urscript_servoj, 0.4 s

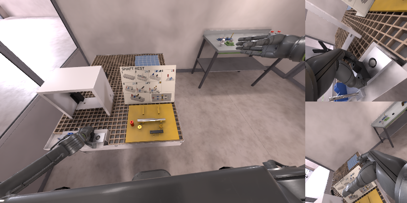R joints -1 67 42 123 -92 64 -85, 457 -345 1454, 48 85 -21, 82 -52 -24, 81, tips 13 -10 103, 18 89 104, 3 90 105, -11 90 102, -24 88 86. L joints -15 63 -23 122 6 -58 49, 381 351 976, 1 28 -96, -100 3 0, 51, tips 13 -6 105, 20 -69 105, 5 -69 105, -8 -36 47, -18 -36 43. Torso joints 936. Base. Camera 127 -8 1599, 61 -6 -79, -10 -99 0
servoj([-0.0147, 1.1723, 0.7304, 2.1479, -1.5977, 1.1152, -1.4813]) # right
rq_move(0) # right
set_thumb([0.013, -0.010, 0.103]) # right
set_index([0.018, 0.089, 0.104]) # right
set_middle([0.003, 0.090, 0.105]) # right
set_ring([-0.011, 0.090, 0.102]) # right
set_little([-0.024, 0.088, 0.086]) # right
servoj([-0.2691, 1.1005, -0.3951, 2.1266, 0.1028, -1.0190, 0.8542]) # left
rq_move(94) # left
set_thumb([0.013, -0.006, 0.105]) # left
set_index([0.020, -0.069, 0.105]) # left
set_middle([0.005, -0.069, 0.105]) # left
set_ring([-0.008, -0.036, 0.047]) # left
set_little([-0.018, -0.036, 0.043]) # left
set_torso([0.936])
set_base([0.000, 0.000, 0.0000])

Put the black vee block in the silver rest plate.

servoj([-0.2693, 1.1009, -0.3950, 2.1263, 0.1038, -1.0189, 0.8541]) # left
rq_move(63) # left
set_thumb([0.013, 0.000, 0.105]) # left
set_index([0.020, -0.076, 0.105]) # left
set_middle([0.005, -0.076, 0.105]) # left
set_ring([-0.008, -0.036, 0.048]) # left
set_little([-0.018, -0.035, 0.044]) # left
